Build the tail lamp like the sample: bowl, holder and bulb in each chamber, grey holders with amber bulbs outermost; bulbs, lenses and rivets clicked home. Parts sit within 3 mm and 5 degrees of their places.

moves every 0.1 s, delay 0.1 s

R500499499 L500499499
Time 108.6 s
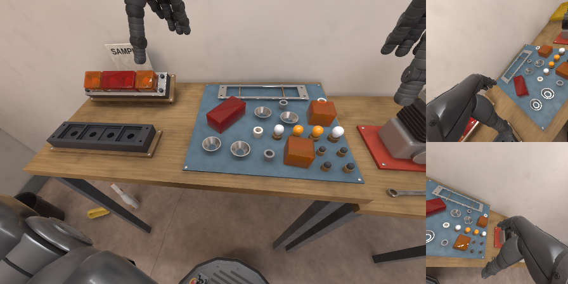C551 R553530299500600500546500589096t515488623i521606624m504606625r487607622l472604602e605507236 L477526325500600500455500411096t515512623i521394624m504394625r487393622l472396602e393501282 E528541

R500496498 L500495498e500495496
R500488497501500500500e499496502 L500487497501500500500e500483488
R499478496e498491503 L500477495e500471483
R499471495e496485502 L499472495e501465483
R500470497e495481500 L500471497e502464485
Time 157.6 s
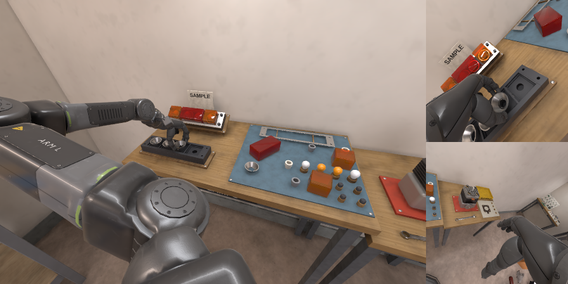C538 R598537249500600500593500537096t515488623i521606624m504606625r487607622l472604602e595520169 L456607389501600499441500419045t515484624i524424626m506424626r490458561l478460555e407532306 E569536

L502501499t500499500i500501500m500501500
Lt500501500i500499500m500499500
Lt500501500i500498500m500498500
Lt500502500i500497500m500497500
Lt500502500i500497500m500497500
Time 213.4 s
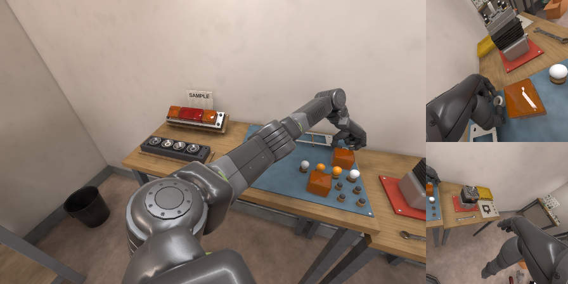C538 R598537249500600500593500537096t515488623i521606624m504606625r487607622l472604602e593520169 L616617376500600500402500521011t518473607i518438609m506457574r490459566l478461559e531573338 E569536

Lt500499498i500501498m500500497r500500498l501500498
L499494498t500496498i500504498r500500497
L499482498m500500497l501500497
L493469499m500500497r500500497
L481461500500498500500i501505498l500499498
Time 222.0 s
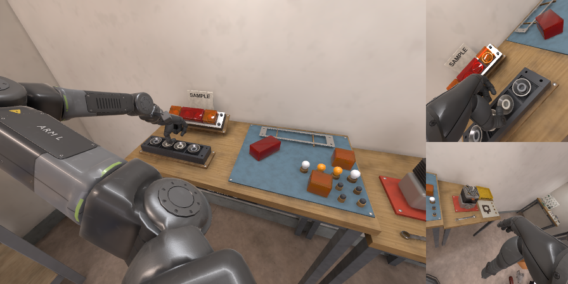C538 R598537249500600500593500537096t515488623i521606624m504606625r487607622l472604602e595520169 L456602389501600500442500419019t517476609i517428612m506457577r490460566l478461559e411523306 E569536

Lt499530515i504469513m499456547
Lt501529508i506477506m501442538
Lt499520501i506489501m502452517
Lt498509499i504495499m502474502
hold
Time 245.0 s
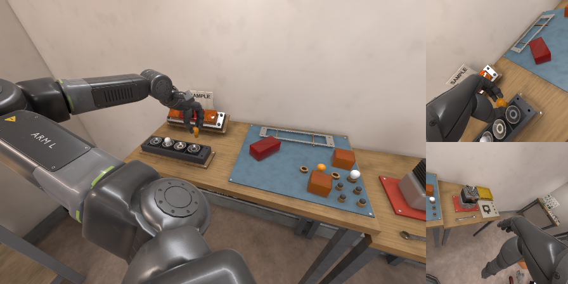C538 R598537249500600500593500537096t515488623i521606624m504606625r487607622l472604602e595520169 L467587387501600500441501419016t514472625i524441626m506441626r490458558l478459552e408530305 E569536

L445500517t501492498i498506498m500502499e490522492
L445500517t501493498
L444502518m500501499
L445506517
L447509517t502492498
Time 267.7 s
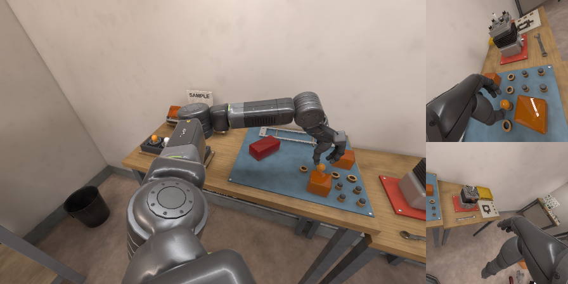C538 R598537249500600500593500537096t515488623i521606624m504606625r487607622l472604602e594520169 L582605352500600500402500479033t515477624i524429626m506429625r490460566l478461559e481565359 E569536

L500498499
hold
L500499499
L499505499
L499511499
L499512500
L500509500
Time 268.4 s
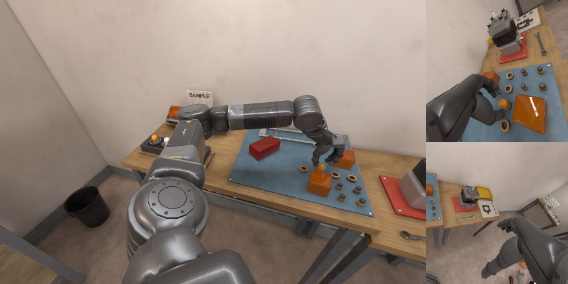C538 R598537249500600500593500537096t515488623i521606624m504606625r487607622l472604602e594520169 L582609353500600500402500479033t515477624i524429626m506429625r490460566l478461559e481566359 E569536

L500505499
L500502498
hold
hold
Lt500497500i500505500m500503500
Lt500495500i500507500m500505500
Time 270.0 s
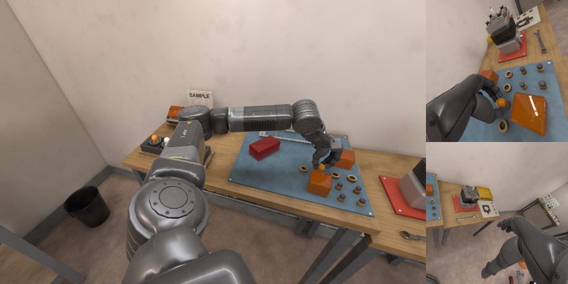C538 R598537249500600500593500537096t515488623i521606624m504606625r487607622l472604602e594520169 L583611353500600500402500479017t515472624i524439625m506440625r490460566l479461559e481567359 E569536

L499497499t501493498
L499488499m500503499r500500497l500500497
L497477499t500494499r500500497
L483472503500499500500l500499498
L466474508500498500500
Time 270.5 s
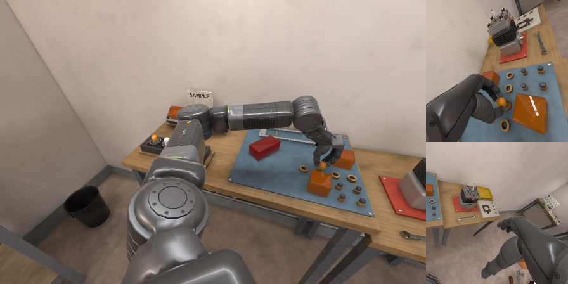C538 R598537249500600500593500537096t515488623i521606624m504606625r487607622l472604602e594520169 L582605353500600500402500479016t515471624i524439625m506440625r490460561l479461555e479565359 E569536

L453480512500494500500r500499498l500499498
L447486513500491500500
L446490514500489500500
L447492514500489501500r500499499
L447493514500489501500
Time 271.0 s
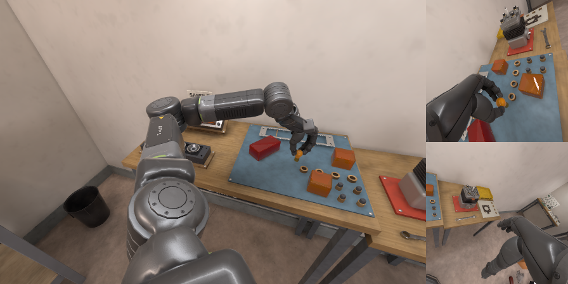C538 R598537249500600500593500537096t515488623i521606624m504606625r487607622l472604602e594520169 L558598359501600500406501466016t514471625i524439625m506440625r490459559l478459553e454556355 E569536

L446493514500489501500
L446493514500489500500e451481474
L445494514500489500500
L445494514500489500500
L446495514500489500500
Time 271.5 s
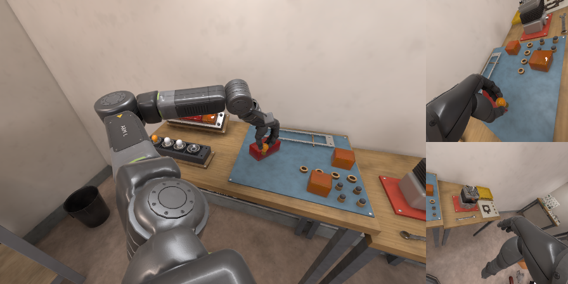C538 R598537249500600500593500537096t515488623i521606624m504606625r487607622l472604602e594520169 L531595367501600500414501449016t514471625i524439625m506440625r490458559l478459553e430546342 E569536

L446495515500489501500
L446495515500489501500e465492463
L446496514500489500500e470495463
L446497514500489500500e473497463
L447497515500489501500e477497465
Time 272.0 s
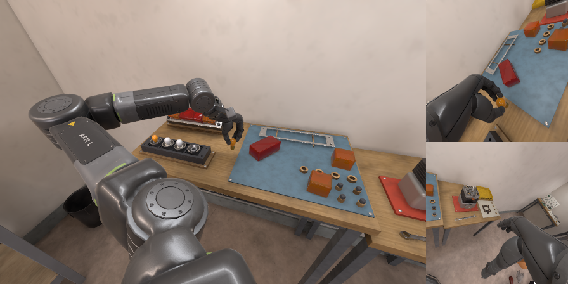C538 R598537249500600500593500537096t515488623i521606624m504606625r487607622l472604602e594520169 L504594374501600500425501434016t514471625i524439625m506440625r490458559l478459553e413542323 E569536

L447497515500488501500
L447499515500488500500
L448501514500489500500
L457505511500492501500
L469509508500495501500
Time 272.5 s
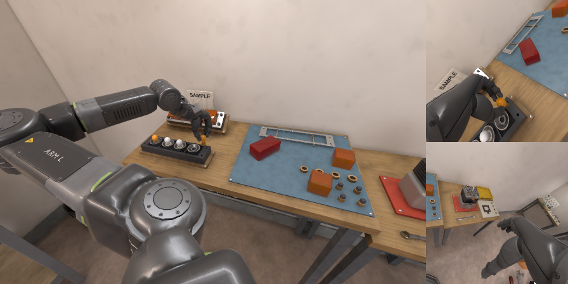C538 R598537249500600500593500537096t515488623i521606624m504606625r487607622l472604602e595520169 L476594382501600500440501420016t514471625i524439625m506440625r490458559l478459553e405542308 E569536

L484511505
L495510502
L501506500
hold
hold
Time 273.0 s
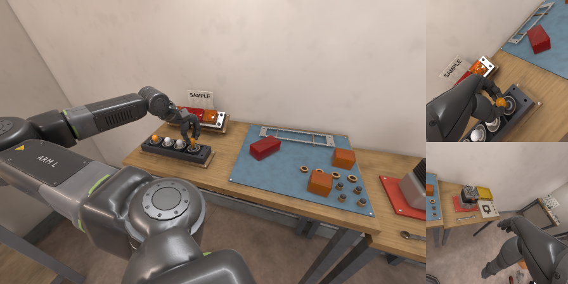C538 R598537249500600500593500537096t515488623i521606624m504606625r487607622l472604602e594520169 L471598383500600500442500419016t514471625i524439625m506440625r490458559l478459553e405543306 E569536

hold
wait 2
L503499500t502494499
hold
L503499500
hold
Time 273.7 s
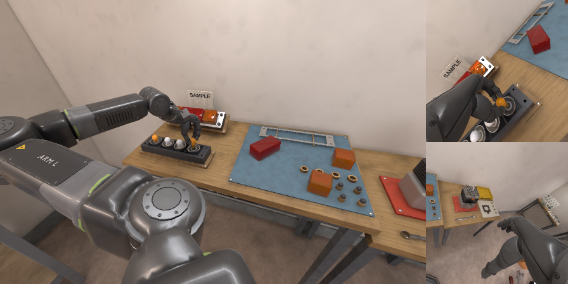C538 R598537249500600500593500537096t515488623i521606624m504606625r487607622l472604602e594520169 L472598383500600500442500419016t515471625i524439625m506440625r490458559l478459553e405543307 E569536

hold
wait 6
L500500499500500499500t500494498m500502499
L499501499500500498500
L498502499500500497500
L500502499
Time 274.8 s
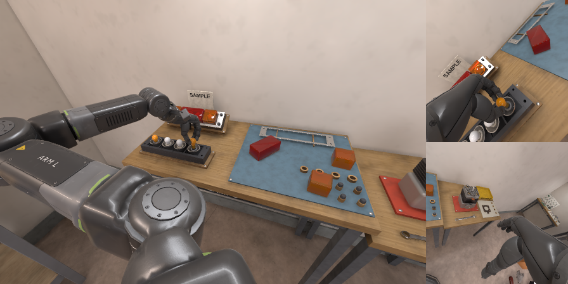C538 R598537249500600500593500537096t515488623i521606624m504606625r487607622l472604602e594520169 L471599383502600500442501419016t515471624i524439625m506440625r490458559l478459553e404544306 E569536

L501503499
L502504499
L502505499
L501505500
L501505500
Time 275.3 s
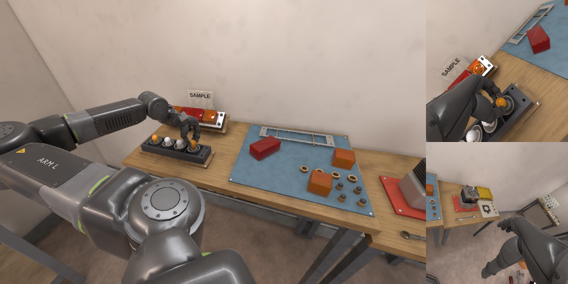C538 R598537249500600500593500537096t515488623i521606624m504606625r487607622l472604602e594520169 L471601383503600500442502419016t515471624i524439625m506440625r490458559l478459553e404545305 E569536

L501505500t500495499e500505502
L501503499t500498500i500502500m500501500
L501501499t500501500i500499500m500499500
hold
Lt500501500i500498500m500498500
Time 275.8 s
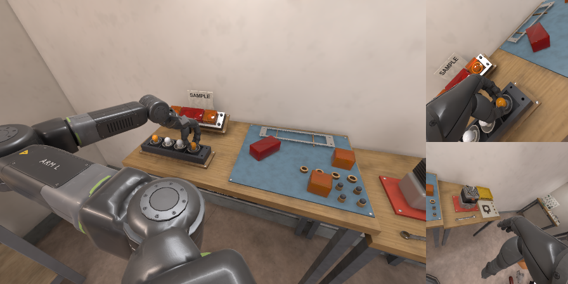C538 R598537249500600500593500537096t515488623i521606624m504606625r487607622l472604602e595520169 L471603383503600500442502419018t515472624i524438626m506439625r490458559l478459553e404546306 E569536

Lt500502500i500497500m500497500
hold
Li500497500m500496500r500500502l500500501
Lt500499500r500502503l500501504
Lr500502503
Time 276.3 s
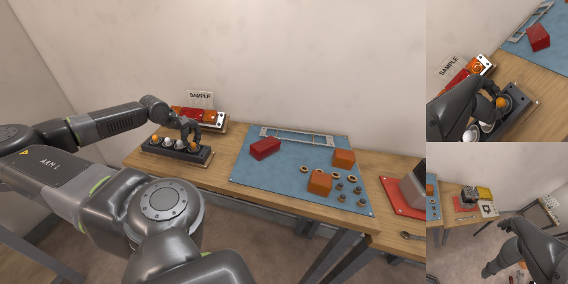C538 R598537249500600500593500537096t515488623i521606624m504606625r487607622l472604602e595520169 L471603383503600500442502419024t514474624i524434626m506435625r490459560l478460554e404546306 E569536

Lm500499500r500502503l501501504
Lr500500502
Lr500500502
Lr500500502l500500502
L501498500r500500502
L501493500l500500501
L502488499r500499501
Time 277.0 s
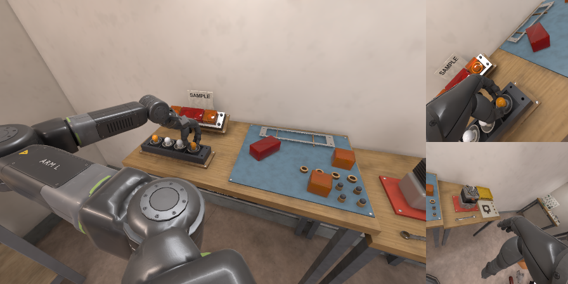C538 R598537249500600500593500537096t515488623i521606624m504606625r487607622l472604602e595520169 L471603383503600500442502419024t515473624i524434626m506434625r490461565l479461560e404546306 E569536

L502487499
L501489499
L501493500
hold
hold
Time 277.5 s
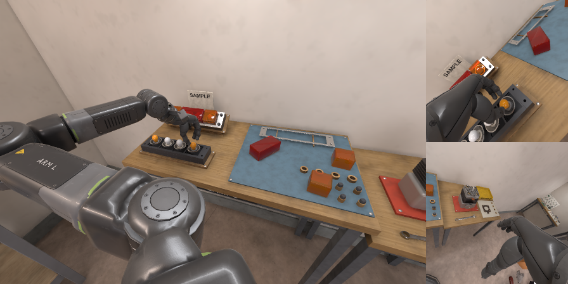C538 R598537249500600500593500537096t515488623i521606624m504606625r487607622l472604602e595520169 L471599383503600500442502419024t515473624i524434626m506434625r490460566l479461560e404545305 E569536

hold
Lt508497500i500492501m500498501
Lt532483495i502474500m500488503r500503508l500501503
Lt548463482i503446489m500455502r497485541l499497521
Lt543447466i502440478m499427485r493438553l491470543
Lt515442456i500456478m498431475r493402527l481427530
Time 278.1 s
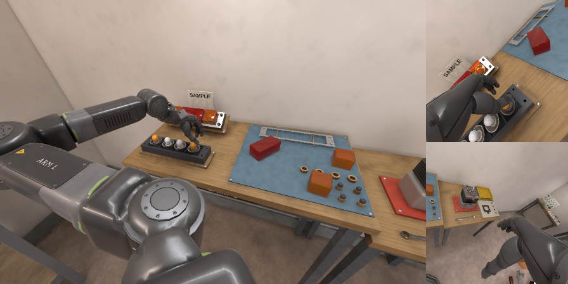C538 R598537249500600500593500537096t515488623i521606624m504606625r487607622l472604602e595520169 L471599383503600500442502419039t564440609i527383618m507390628r488446608l478458583e404545305 E569536

Lt491455464i500478484m498459476r495410491l482421504
Lt491478481i500491492l487447483
Lt492491493i500493492m499495494r500484486l498482486
Lt496497499r500496495l501495495
L497500501501498500500t496498500m500498498l501497496
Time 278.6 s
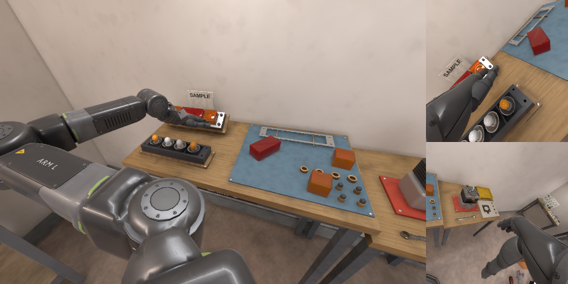C538 R598537249500600500593500537096t515488623i521606624m504606625r487607622l472604602e595520169 L471599383503600500442502419029t558397574i526358598m504348603r483356598l460380589e404545305 E569536

L491502505503495500500
L484505509507490499500
L477508513510486499500t501500500
L478508512509487498500
L483505510507490499500e499493493
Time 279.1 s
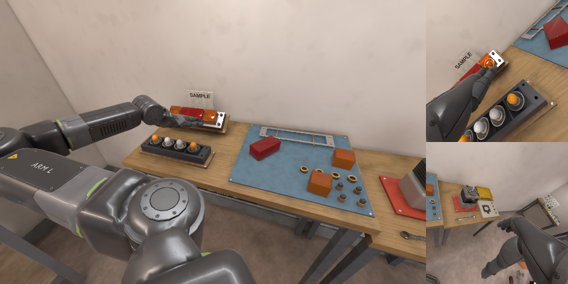C538 R598537249500600500593500537096t515488623i521606624m504606625r487607622l472604602e595520169 L463602388504599512456512411029t557396574i526357597m504347602r483355597l461380589e402546300 E569536

L487503509506492500500t499500500e508459500
L489503507505493500500e516442505
L489504505505493499500e515455506
L485506508507490499500e507483503
L477508512509486498500t497499500e498506499
